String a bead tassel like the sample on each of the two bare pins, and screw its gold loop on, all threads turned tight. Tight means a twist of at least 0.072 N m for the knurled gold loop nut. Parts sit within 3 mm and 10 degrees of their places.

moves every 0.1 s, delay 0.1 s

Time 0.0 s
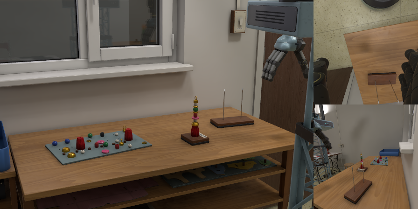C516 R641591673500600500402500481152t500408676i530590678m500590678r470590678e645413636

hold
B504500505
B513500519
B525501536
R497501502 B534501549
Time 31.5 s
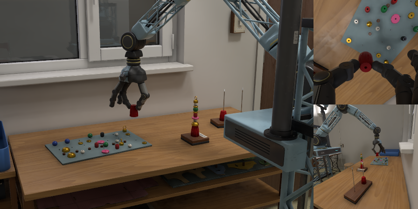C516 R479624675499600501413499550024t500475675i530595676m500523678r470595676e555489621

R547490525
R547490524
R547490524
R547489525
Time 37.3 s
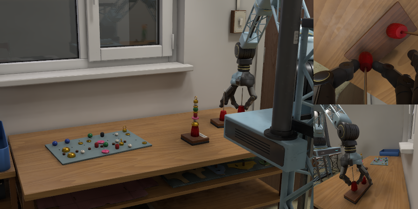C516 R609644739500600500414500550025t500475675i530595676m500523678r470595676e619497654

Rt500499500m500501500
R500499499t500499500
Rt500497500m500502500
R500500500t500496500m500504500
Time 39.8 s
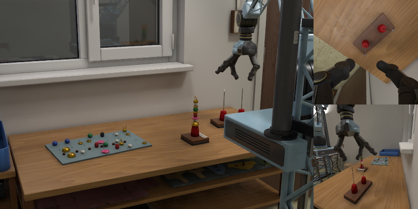C516 R609605738500600500414500551056t500460679i530624657m500539681r470624657e620480638

Rm500534495
Rm500519495
Rt500491497
Rt500495498
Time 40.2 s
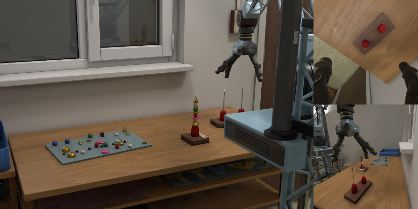C516 R609605738500600500414500551152t500412678i530624657m500587679r470624657e620480638

R499499499t500499499m500499500
R497493498t500504499m500495500
R492486495500499500500t500507500m500491500
R480484488500498500500t500509500m500490500
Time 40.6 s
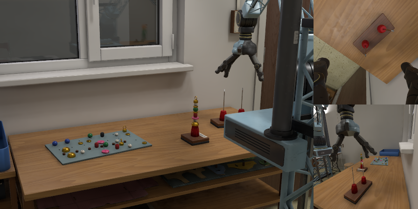C516 R608604738500600500414500551152t500410676i530624657m500587678r470624657e620480637

R469486481500497500500t500510500m500490500
R460490476500496500500t500509500m500490500r500500499
R457495473500496500500t500508499m500489499
R454498472500496500500t500506499m500489499r500501499
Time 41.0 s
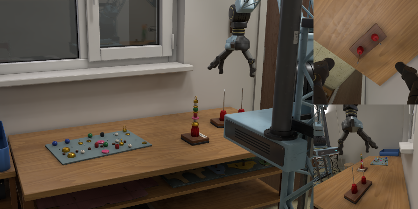C516 R596598731500600500412500547130t500421677i530624657m500574678r470624658e616475631

R453499472500496500500t500506500m500489500
R454500472499496500500t500507500m500490500
R455500473499496500500t500508500m500489501
R454500473500496501500t500509499m500489500
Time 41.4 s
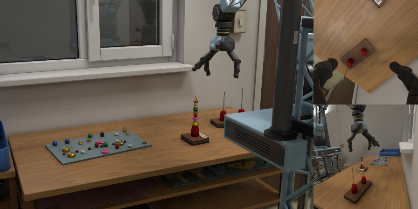C516 R576597719500600501409500541109t500428676i530624657m500561678r470625656e608471624

R454499472500496501500t500509500m500488500
R454499471499496500500t500509500m500488494
R454500472499496500500t500509500m500488489
R454501472500496500500t500509500m500489485
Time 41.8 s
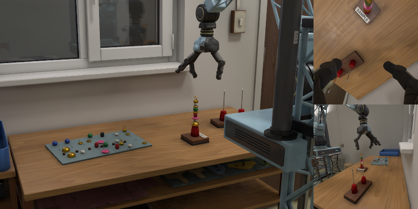C516 R555597707500600500407500536085t500438676i530624657m500547677r470625657e602469619

R454501472500496500500t500510500m500490488
R454503472500495501500t500509498m500497492
R455506473500495501500t500510493m500497497
R455507473499496500500t500511488
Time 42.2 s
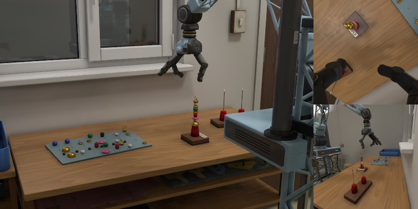C516 R535598694500600501404500529062t500448676i530624657m500533661r470625657e594468616

R454508473499496500500t500511485
R455511473500496501500t500507490
R456513472500496501500t500503494
R457515473500496500500t500501497
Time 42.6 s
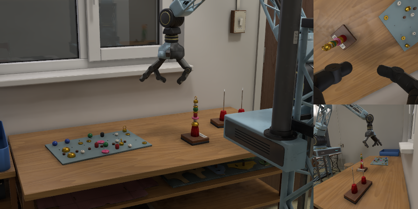C516 R515602683500600500403500523047t500462661i530624657m500532660r470625657e585471616

R456517474500496500500t500501498
R457518474500496501500t500501501
R457518474500496501500t500500503i500498502m500496499r500498502e476514504
R458519474500496500500t500500501i500501500m500500499r500500501e474515504
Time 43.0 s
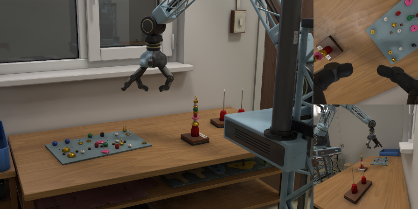C516 R495609671500600500402500518045t500464658i530624657m500532660r470625657e574476617

R458519474500496500500m500499500
R457519473500496501500t500502498m500502500
R457519474500496501500t500502499m500501501
R458519474500496501500r500501499
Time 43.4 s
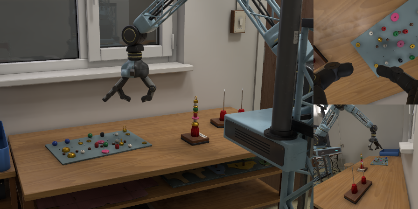C516 R476618660501600500401501511044t500464659i530624658m500531660r470624658e561483618

R458519474500496501500
R458519474501496501500
R458519474501496501500
R457519474500496501500
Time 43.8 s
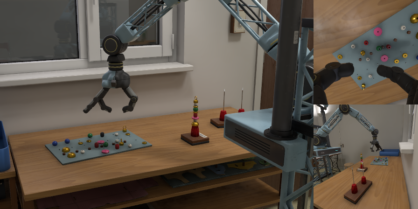C516 R457626649500600500400500505043t500465658i530623658m500532660r470623658e547492616

R458519474500495501500
R458520474500496500500
R458520474500496501500
R458520474500496501500
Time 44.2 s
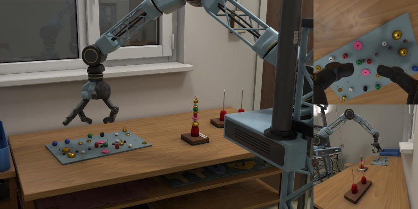C516 R438635637501600500400501499043t500465658i530623658m500532660r470623658e533505613

R460520475500496501500
R464522478500496501500
R471522483501497501500
R482519490501498501500
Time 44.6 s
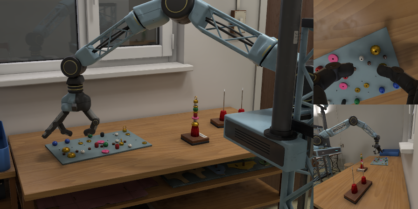C516 R421644627501600500400501493043t500465658i530623658m500532660r470623658e520520608

R492515495500498501500
R499509499
hold
hold
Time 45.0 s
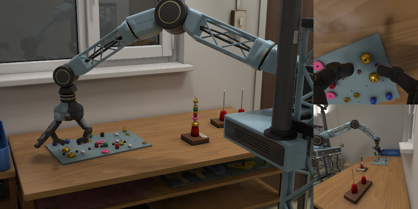C516 R415651624500600500400500490043t500466658i530623658m500532660r470623658e515527606

R500499501
R500501501
R500508501
R499515501
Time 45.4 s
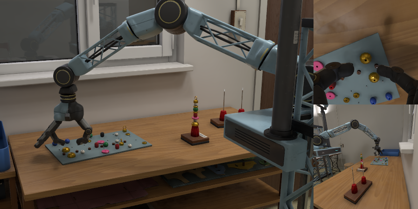C516 R415651624500600500400500490043t500466658i530623658m500532660r470623658e515527607

R499522501
R499524501
R500521501
R500514500
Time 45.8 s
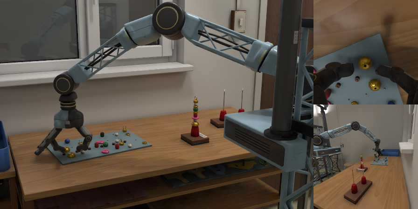C516 R415660624500600500400500490043t500466658i530623658m500532660r470623658e513532607

hold
R501501500
hold
R500500500
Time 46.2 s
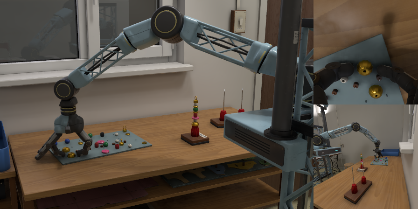C516 R415664624500600500400500490043t500466658i530623658m500532660r470623658e512535607

Rt500503500m500498500
Rt500506500m500495500
Rt500506500m500495500
Rt500505500m500495500
Rm500495500
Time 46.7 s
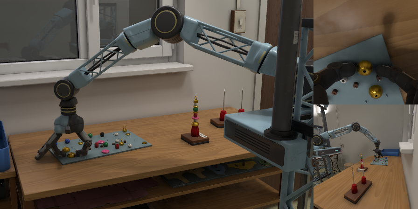C516 R415664624500600500400500490035t500470658i530623658m500528660r470623658e512535607

Rt500503500m500495500
Rt500503500m500495500
Rt500500499m500498500
Rt500500499i500501499m500497499r500501499
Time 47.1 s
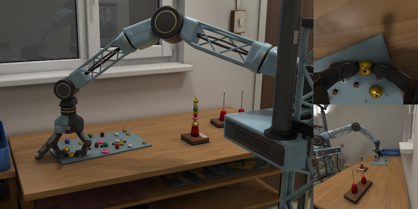C516 R415663624500600500400500490028t500472659i530623658m500523661r470623658e512535607

Rt500501498i500497502m500495497r500497502
Ri500494505r500494505
Rt500504499i500494505m500495498r500494505
Ri500497502r500497502
Ri500498501r500498501
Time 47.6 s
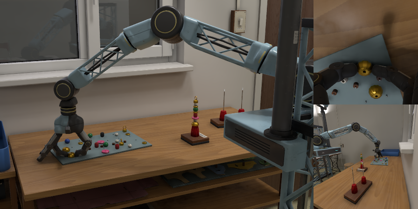C516 R415664624500600500400500490027t500472658i530615665m500522659r470615665e512535607

Rt500504498i500498501m500494498r500498501
R500499500i500499501r500499501
R501495500
R501489500t500504499i500501499r500501500
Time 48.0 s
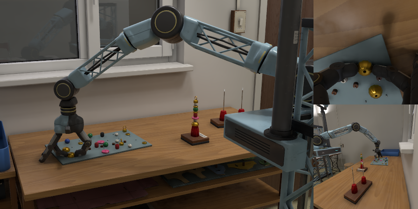C516 R415663624500600500400500490026t500473658i530608670m500522660r470608670e512534607

R501479501
R503473502500501500500
R511471507500502500500i500502499r500497502
R521474514500502500500r500495503
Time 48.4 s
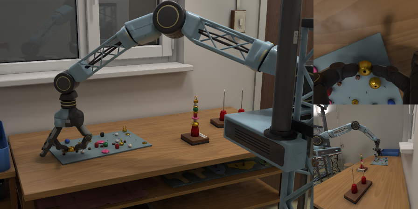C516 R415656624500600500400500491026t500473658i530605672m500522660r470608670e514529607

R531478521500503500500
R539482525500504499500
R543485528500504499500
R544487529499504500500r500498501e530473519
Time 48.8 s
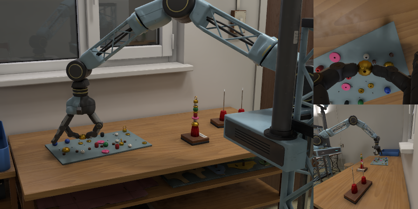C516 R428646633500600501400500495026t500473658i530607671m500522660r470604673e524515611

R544488529499504500500e531475518
R544489529500503499500e529478515
R544489528500503499500r500498501e528479512
R544489528500504499500
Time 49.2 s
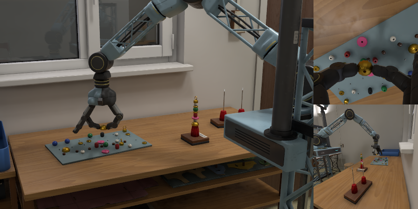C516 R448641645499600501400499501026t500473658i530607671m500522660r470602673e537503618

R544488529500504499500
R544489529499504499500
R544489529499504500500
R544489529500504500500
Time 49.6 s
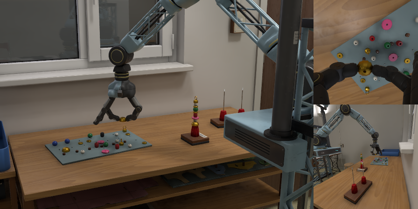C516 R467636657500600500400500507026t500473658i530607671m500522660r470601674e550495622

R544489528500504499500
R544489529500504499500
R544489529500503499500
R544489529500503500500
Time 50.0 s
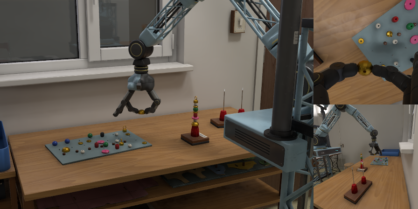C516 R487631670500600500401500513026t500473658i530607671m500522660r470601674e563487626

R544489529500504500500
R545489529500504499500
R544489529500504499500
R543490528500504500500
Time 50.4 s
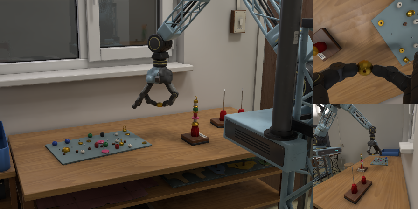C516 R506626683500600500402500518026t500473658i530607671m500522660r470601674e575482628

R544490529500504500500
R544488529500504499500
R544489529500504499500
R544490529500504500500
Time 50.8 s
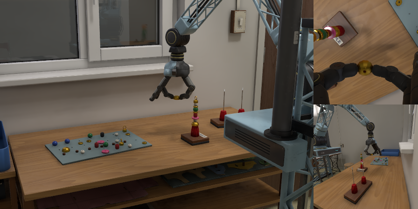C516 R526622695500600500403500524026t500473658i530607671m500522660r470601674e587479629

R545489529500504500500
R545489529500503499500
R544489528500503499500
R544490529500504500500
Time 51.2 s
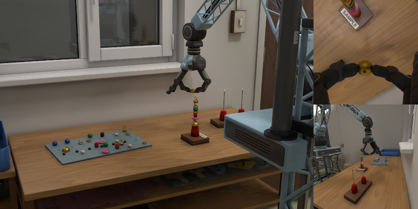C516 R546617707500600500404500529026t500473658i530607671m500522660r470601674e597478631

R544489529500504500500
R544490528500504500500
R544490529500504500500
R544491528500504499500
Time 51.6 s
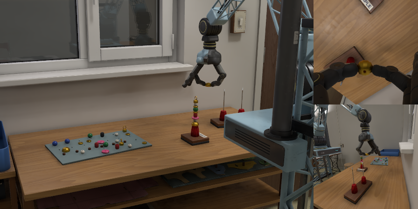C516 R565612720500600500406500535026t500473658i530607671m500522660r470601674e606478634

R539494526501503499500
R532498521501503500500
R522503514500502500500
R512507508
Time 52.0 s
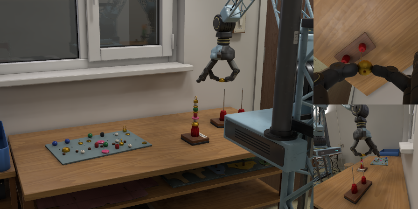C516 R582610731500600500408500540026t500473658i530607671m500522660r470601674e613480637

R504506503
hold
hold
hold
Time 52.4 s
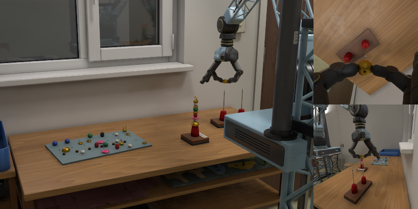C516 R586612733500600500408500540026t500473658i530607671m500522660r470601674e614482639

R499506499
R498512498500501500500
R497516497
R498515497
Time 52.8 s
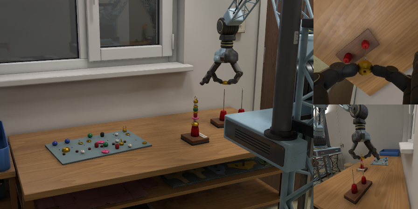C516 R585614733500600500409500541026t500473658i530607671m500522660r470601674e613482640

R499511498
R500508500
R501506501
R501505501
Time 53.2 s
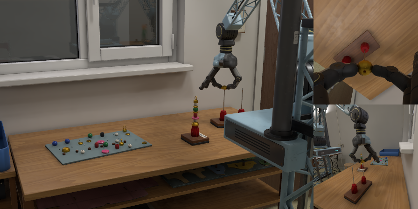C516 R584620732500600500409500541026t500473658i530607671m500522660r470601674e613484642

R501504501
R500504501
R500503500
hold
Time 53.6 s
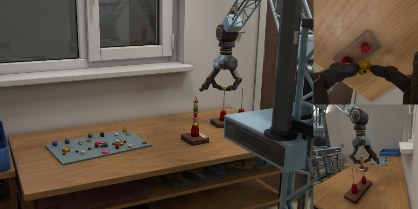C516 R585621732500600500409500541026t500473658i530607671m500522660r470601674e613485643

hold
hold
R500508501
R500518501
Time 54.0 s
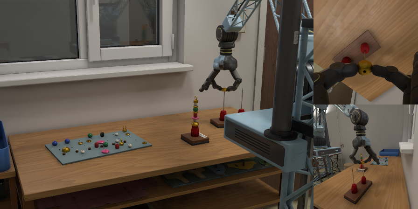C516 R585622732500600500409500541026t500473658i530607671m500522660r470601674e613485643

R500529501
R500535501
R501538501
R500536500t500503498m500496498r500499500
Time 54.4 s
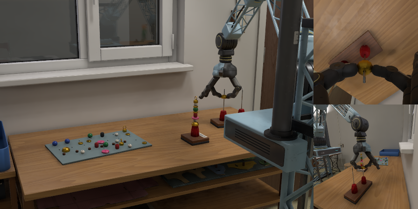C516 R585633732500600500409500541026t500473658i530607671m500522660r470601674e612490648

R500528500t500501500i500501500m500498500
R500518500t500499500m500501500r500501500
R500508500r500501500
Rt500499500
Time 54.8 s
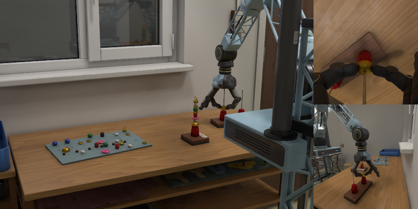C516 R585645732500600500409500541027t500472658i530607671m500522660r470600674e611496653

Rt500498500i500499501m500501500
Rt500496500i500498502m500503500
Rt500496500i500499501m500504500
Rt500498500i500508494m500504500r500511493
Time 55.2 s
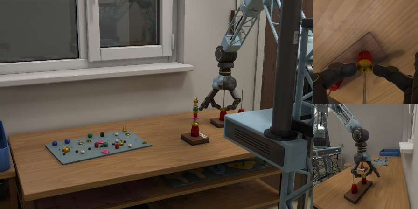C516 R585646732500600500409500541031t500470658i530607671m500524660r470601674e611497653

Ri500509493r500517488
R500498500t500501500i500514489r500517488
R500491500i500513490r500513490
R500481500r500509493
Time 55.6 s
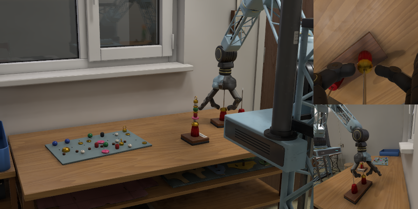C516 R585646732500600500409500541036t500468658i530611668m500528660r470615665e611496653

R500468500i500505496r500506495
R500459500i500505496
R500454499
R500454500t500499500m500502500r500501499
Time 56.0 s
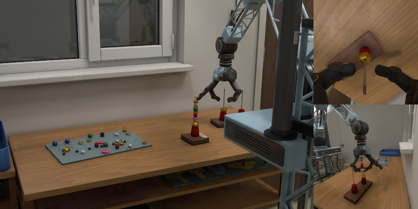C516 R585633732500600500409500541036t500469658i530621660m500528660r470624658e612490648

R499461499500499500500t500497500i500503497m500504500
R495471497
R486481493499498500500i500503497
R475488487499497500500i500504496
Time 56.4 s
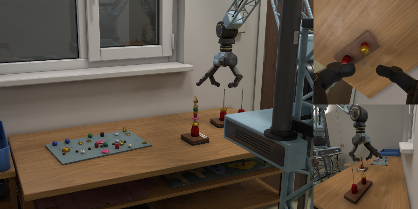C516 R584616731500600501408499540040t500467658i530622659m500531661r470625657e613482640

R464496481500496500500t500499500i500504496
R457501477500495500500
R454506476500494500500i500504496
R454508475500494500500i500503497
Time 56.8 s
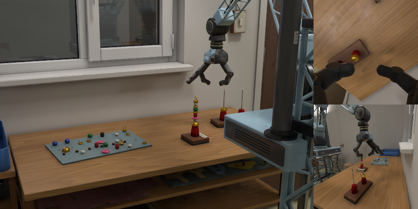C516 R569613724500600500406500534042t500466658i530622659m500532661r470625657e607480636

R454508475500495500500
R453509475500495500500e482502499
R453510475499495500500
R454509475499495500500
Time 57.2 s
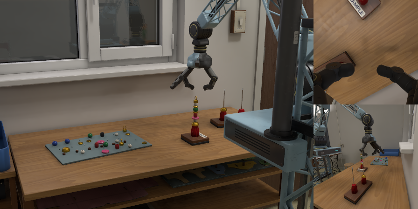C516 R549617713500600501404500526042t500466658i530621660m500532661r470625657e598480634

R453508475500494500500i500503497
R453508475500494501500
R454509476500495501500
R455509476500495500500i500503497
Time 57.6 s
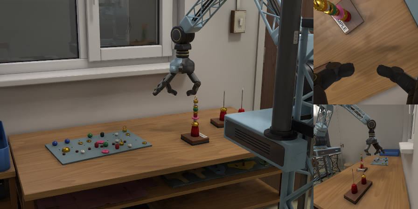C516 R528621702500600500402500518042t500466658i530620661m500532661r470625657e588482634

R454509475500494500500
R454509475500495501500
R454509475500495501500i500503497
R454509475500494500500
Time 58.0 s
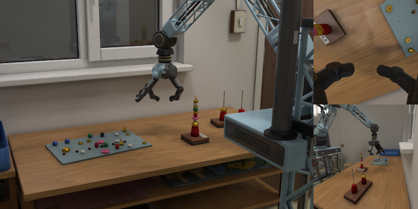C516 R508625692500600500401500510042t500466658i530619662m500532661r470625657e577486633

R454509475500494500500i500503497
R454509475500495501500i500507494
R454508475500495501500
R454509475500495500500i500508493
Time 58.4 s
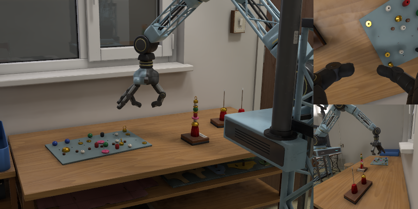C516 R487629681500600500400500502042t500466658i530618663m500532661r470625657e565491631

R454509475501495500500i500503497
R454509475501494501500
R454508475500494501500
R454509476500495501500
